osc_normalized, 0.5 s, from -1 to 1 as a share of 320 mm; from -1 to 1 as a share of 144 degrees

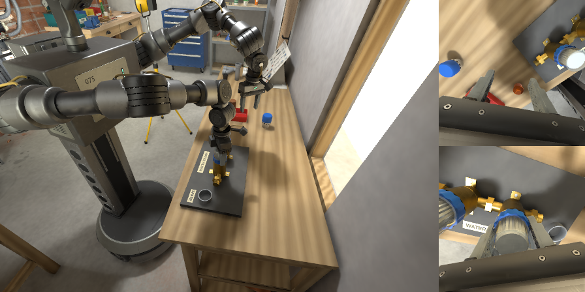R 549 61 118, 0 0 -100, 64 -77 0, 57. L 590 307 231, 0 0 -100, -68 -73 0, 62. Base. Camera 742 -485 692, -26 70 -66, 93 37 4

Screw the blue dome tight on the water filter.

[0.000, 0.000, 0.004, -0.001, 0.000, -0.003, -0.50, 0.000, 0.000, 0.000, 0.000, 0.000, 0.000, -0.13, 0.000, 0.000, 0.000]
